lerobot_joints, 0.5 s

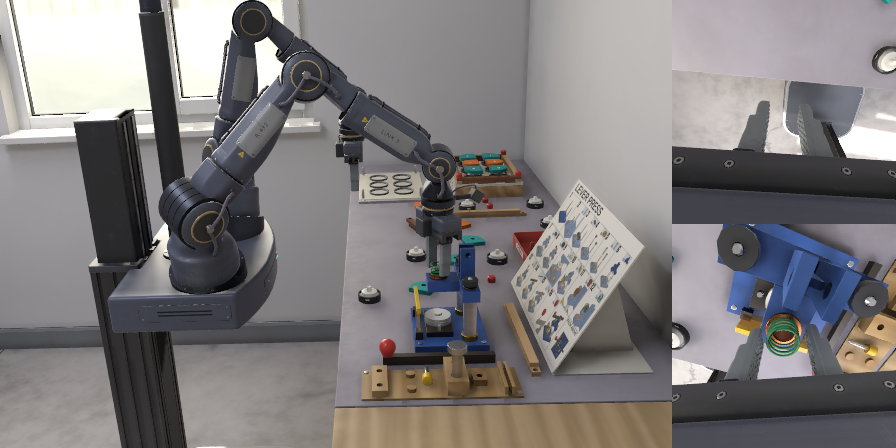R joints -36 55 -41 82 16 55 -26, 543 -120 162, 0 0 -100, 42 -91 0, 42. L joints -53 24 -71 118 4 49 -18, 368 276 227, 0 0 -100, 0 -100 0, 28. Torso joints 578. Base. Camera 406 -1514 772, -5 94 -34, 100 3 -5
{"right_j1.pos": -35.9, "right_j2.pos": 55.4, "right_j3.pos": -41.4, "right_j4.pos": 81.9, "right_j5.pos": 16.1, "right_j6.pos": 55.0, "right_j7.pos": -26.0, "right_grip.pos": 38, "left_j1.pos": -53.0, "left_j2.pos": 23.6, "left_j3.pos": -70.7, "left_j4.pos": 117.7, "left_j5.pos": 4.0, "left_j6.pos": 48.7, "left_j7.pos": -17.5, "left_grip.pos": 25, "t1.pos": 577.7, "forward.pos": 0.0, "left.pos": 0.0, "turn_left.pos": 0.0}

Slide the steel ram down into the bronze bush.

{"right_j1.pos": -37.2, "right_j2.pos": 51.3, "right_j3.pos": -44.3, "right_j4.pos": 79.9, "right_j5.pos": 14.7, "right_j6.pos": 61.3, "right_j7.pos": -24.6, "right_grip.pos": 46, "left_j1.pos": -53.1, "left_j2.pos": 23.6, "left_j3.pos": -70.7, "left_j4.pos": 117.6, "left_j5.pos": 4.0, "left_j6.pos": 48.8, "left_j7.pos": -17.5, "left_grip.pos": 25, "t1.pos": 577.4, "forward.pos": 0.0, "left.pos": 0.0, "turn_left.pos": 0.0}
